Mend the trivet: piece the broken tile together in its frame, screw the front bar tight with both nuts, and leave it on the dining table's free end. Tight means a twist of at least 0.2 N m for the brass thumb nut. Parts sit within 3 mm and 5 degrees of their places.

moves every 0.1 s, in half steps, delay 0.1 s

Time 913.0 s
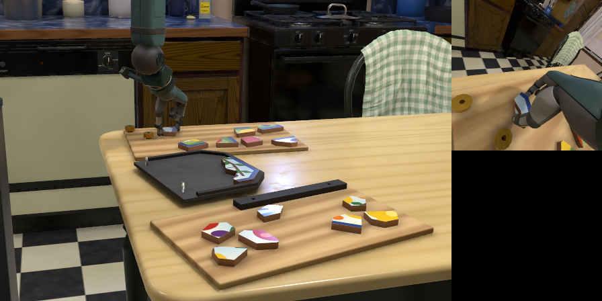C517 R470607642494600506557499582030t516515624i515576626m506544563e457467607

R492500503480440462500
R492502501484440462500
R492502499489442459500
R492502499493446458500
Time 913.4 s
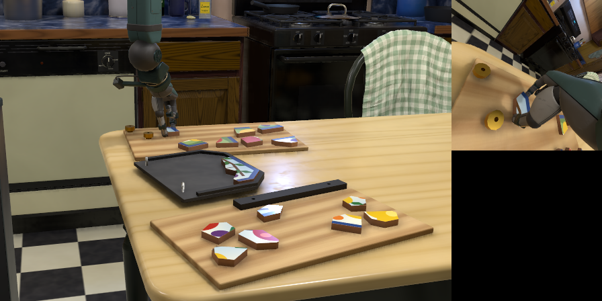C517 R470607642523597497516499599030t516515624i515576626m506544563e454467609

R492504497496456464500
R496500496499470474500
R498488498500484486500
R500472498
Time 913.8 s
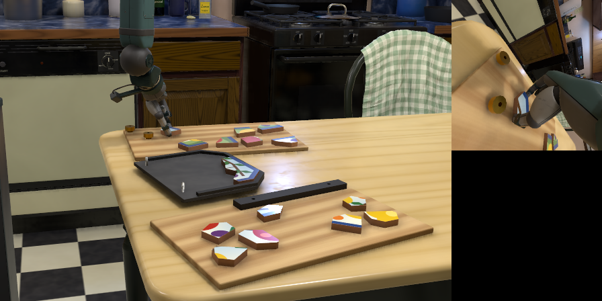C517 R469606642542591503493500600030t516515624i515576626m506544563e452468610

R505454491502500498500
R509444477502502496500
R519456452499504494500
R530476426499508492500
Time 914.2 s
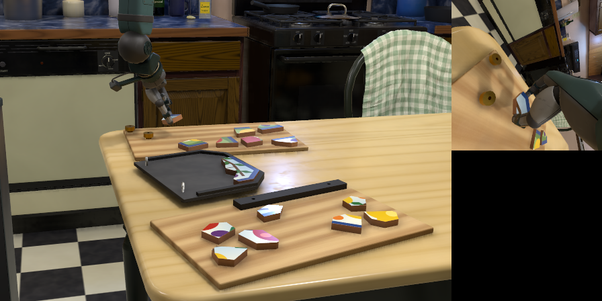C517 R471596637544590503494500600030t516515624i515576626m506544563e454459609

R541492403501512490500
R550498388501518490500
R551500382499520490500t499513498i502485497m500501500
R553502379499522490500
